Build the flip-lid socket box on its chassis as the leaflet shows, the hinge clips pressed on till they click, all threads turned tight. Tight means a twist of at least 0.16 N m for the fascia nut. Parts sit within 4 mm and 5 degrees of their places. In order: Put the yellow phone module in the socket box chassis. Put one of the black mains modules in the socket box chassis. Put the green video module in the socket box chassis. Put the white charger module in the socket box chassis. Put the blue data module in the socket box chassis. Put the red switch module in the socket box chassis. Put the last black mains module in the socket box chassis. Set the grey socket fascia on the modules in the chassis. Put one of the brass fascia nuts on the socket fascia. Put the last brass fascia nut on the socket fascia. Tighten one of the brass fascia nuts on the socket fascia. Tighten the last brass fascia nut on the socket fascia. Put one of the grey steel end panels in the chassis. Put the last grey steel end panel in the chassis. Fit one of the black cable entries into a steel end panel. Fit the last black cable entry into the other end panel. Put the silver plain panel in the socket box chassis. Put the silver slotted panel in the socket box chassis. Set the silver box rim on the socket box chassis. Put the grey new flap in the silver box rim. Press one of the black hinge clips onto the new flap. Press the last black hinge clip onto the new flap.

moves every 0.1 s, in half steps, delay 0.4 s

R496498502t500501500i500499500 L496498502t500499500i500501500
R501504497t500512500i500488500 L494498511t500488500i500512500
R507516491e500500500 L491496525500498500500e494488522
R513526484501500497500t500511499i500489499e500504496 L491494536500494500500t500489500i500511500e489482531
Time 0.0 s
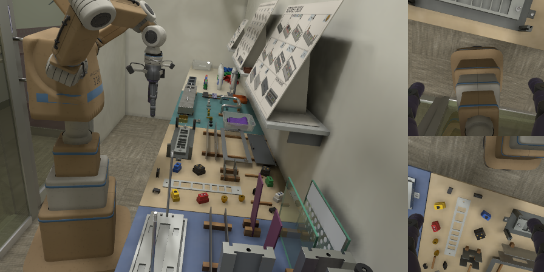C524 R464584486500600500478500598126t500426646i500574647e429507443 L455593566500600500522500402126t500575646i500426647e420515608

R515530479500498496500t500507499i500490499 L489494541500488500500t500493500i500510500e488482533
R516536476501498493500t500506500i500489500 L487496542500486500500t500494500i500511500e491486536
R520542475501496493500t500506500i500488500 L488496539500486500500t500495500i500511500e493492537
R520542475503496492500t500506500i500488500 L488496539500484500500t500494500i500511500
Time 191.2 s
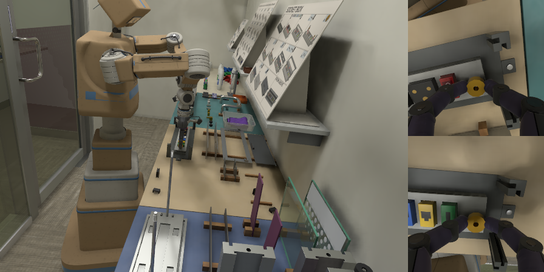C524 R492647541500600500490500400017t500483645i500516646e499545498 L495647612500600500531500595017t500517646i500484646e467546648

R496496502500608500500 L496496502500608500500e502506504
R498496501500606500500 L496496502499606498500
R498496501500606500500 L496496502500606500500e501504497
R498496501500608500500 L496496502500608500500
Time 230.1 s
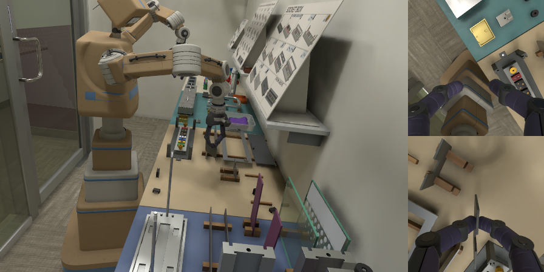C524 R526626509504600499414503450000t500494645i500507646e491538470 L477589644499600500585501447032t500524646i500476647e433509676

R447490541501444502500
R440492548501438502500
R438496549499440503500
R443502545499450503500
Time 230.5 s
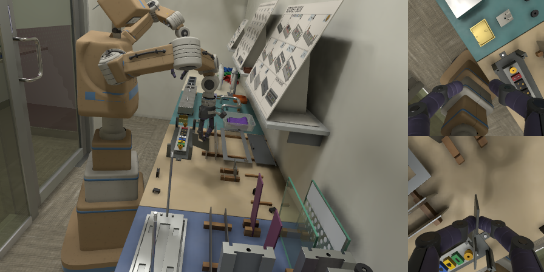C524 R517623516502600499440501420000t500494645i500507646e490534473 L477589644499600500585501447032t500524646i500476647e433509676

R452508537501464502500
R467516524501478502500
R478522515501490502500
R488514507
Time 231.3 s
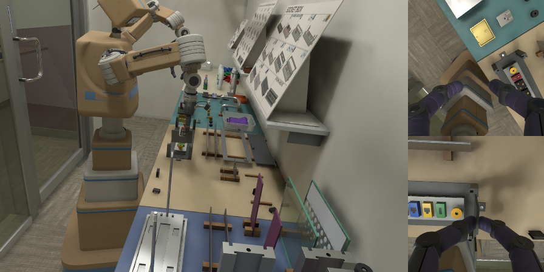C524 R498626531501600500497500400000t500494645i500507646e494533483 L477590644499600500585501447032t500524646i500476647e433509676

hold
R499498498
hold
R499498498
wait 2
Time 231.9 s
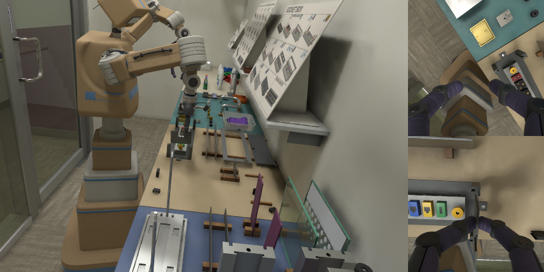C524 R497627532500600500497500400000t500494645i500507646e494533483 L477590644499600500585501447032t500524646i500476647e433509676

R498504501495500504500
R497510503490500508500
R497510503491500506500
R496508502
R497510499e503506507
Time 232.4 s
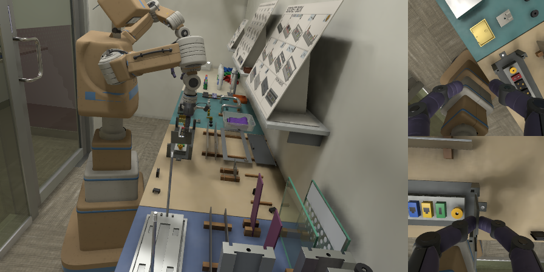C524 R498627531500600500497500400000t500494645i500507646e494534483 L477590644499600500585501447032t500524646i500476647e433509676

R497512499500500500500e503504507
hold
R500500500
hold
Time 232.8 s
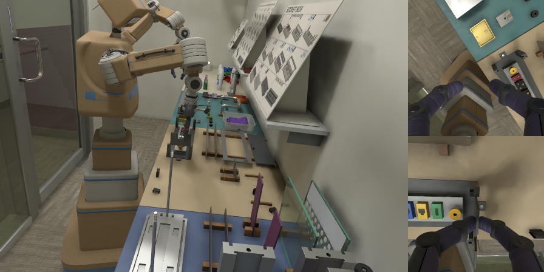C524 R497630532497600495497495400000t500494645i500507646e495535488 L477590644499600500585501447032t500524646i500476647e433509676

R497498499
R497500499
R497514499
R497530499
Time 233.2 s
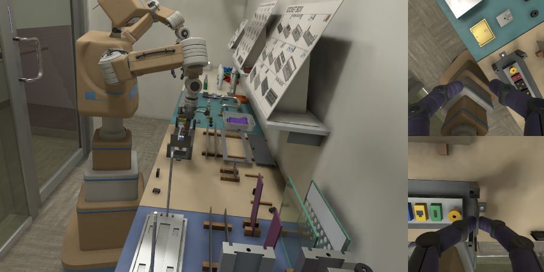C524 R498632532497600495497495400000t500494645i500507646e496535489 L477590644499600500585501447032t500524646i500476647e433509676

R497544499
R498550501
R498542501
R497528499
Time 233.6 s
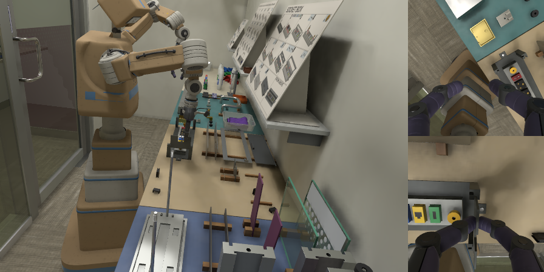C524 R498634532497600495497495400000t500494645i500507646e496536489 L477590644499600500585501447032t500524646i500476647e433509676

R497512499
hold
hold
R497498499t500518490i500471482
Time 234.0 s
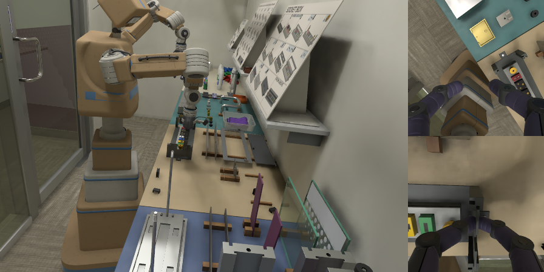C524 R498644532496600495497495400000t500494645i500507646e498543491 L477590644499600500585501447032t500524646i500476647e433509676

Rt500506497i500489495
Rt500499500i500501500
Rt500497500i500503500
Rt500496500i500505500
Rt500493500i500506500
Rt500493500
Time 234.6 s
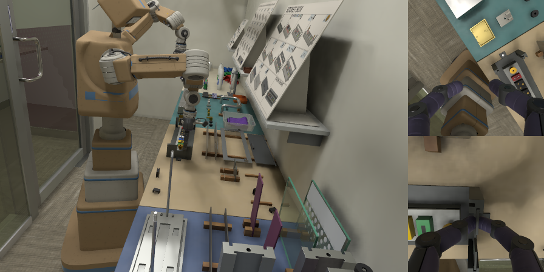C524 R498645532497600495497495400000t500494645i500507646e499545491 L477590644499600500585501447032t500524646i500476647e433509676

hold
R498494501
R498484501t500500501
R498472501
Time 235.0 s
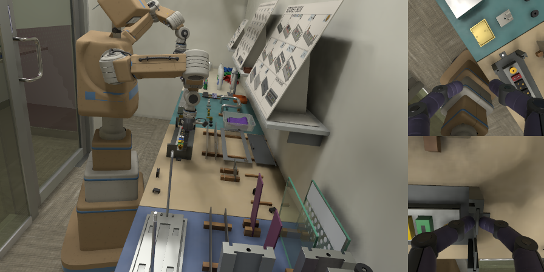C524 R497645532497600495497495400006t500489645i500512646e499545491 L477590644499600500585501447032t500524646i500476647e433509676

R497466499
R499466498
R497478499
hold
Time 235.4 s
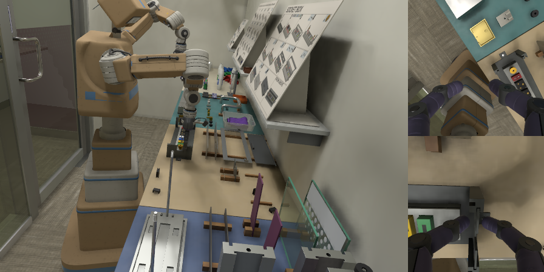C524 R497644532497600495497495400014t500484645i500515646e498544491 L477590644499600500585501447032t500524646i500476647e433509676

hold
hold
R503484497500504500500t500498500i500501500
R508472493499508498500
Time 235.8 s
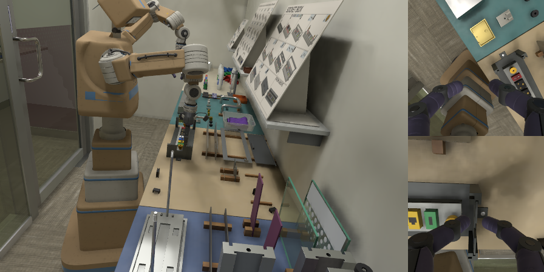C524 R498638532497600495497495400014t500485646i500515646e497540489 L477589644499600500585501447032t500524646i500476647e433509676

R517466482500516496500
R526466474500528494500
R542470466501544491500
R553476461501554487500e488488464
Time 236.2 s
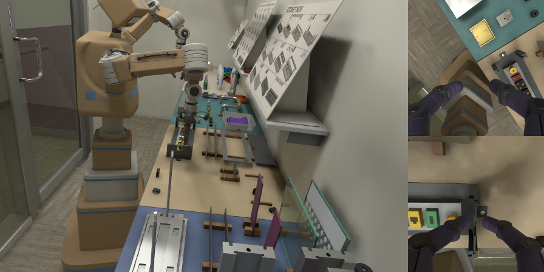C524 R498636531497600495495495400015t500484646i500515646e497540489 L477590644499600500585501447032t500524646i500476647e433509676

R556484458503558486500e488494466
R555490460505560485500
R553494466506558487500
R549498472506554487500
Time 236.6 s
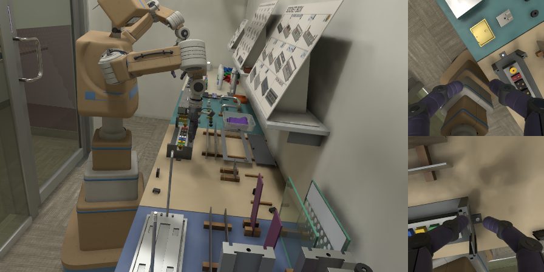C524 R505630526501600496471496405017t500483646i500516646e495536483 L477590644499600500585501447032t500524646i500476647e433509676

R544500476506548487500
R542502476506546489500
R547504477508550488500
R553506476510554487500
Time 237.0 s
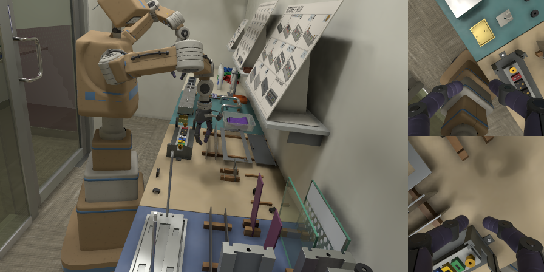C524 R518629518509600497434504425017t500483646i500516646e493536476 L477589644499600500585501447032t500524646i500476647e433509676

R555508480510552487500
R553510483511548489500
R548510485509542490500
R545510488509536490500
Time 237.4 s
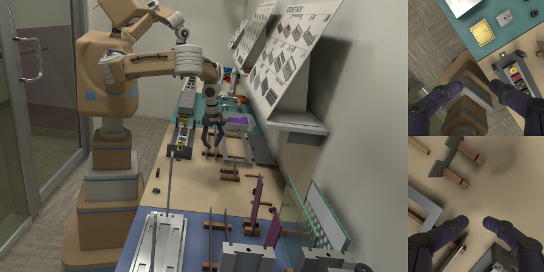C524 R528630513516599498412513454017t500483646i500516646e492539472 L477589644499600500585501447032t500524646i500476647e433509676

R542512492508530493500
R543512493508526493500
R540512497505516496500e512512523
R532508498501506497500e510506524
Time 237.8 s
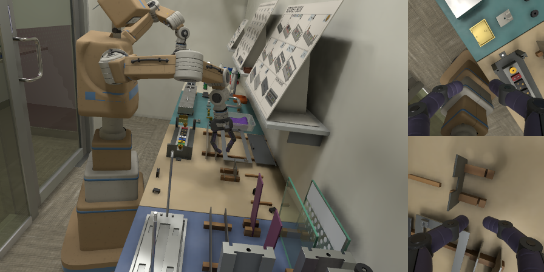C524 R540633509522598499403521487017t500483646i500516646e493543472 L477589644499600500585501447032t500524646i500476647e433509676

R517504500
hold
hold
hold
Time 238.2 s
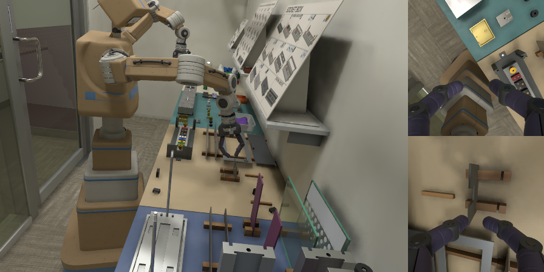C524 R549636508524597499403524503017t500483646i500516646e495546474 L477589644499600500585501447032t500524646i500476647e433509676

R500506500
R502518499500502500500
R504526500
R504528500
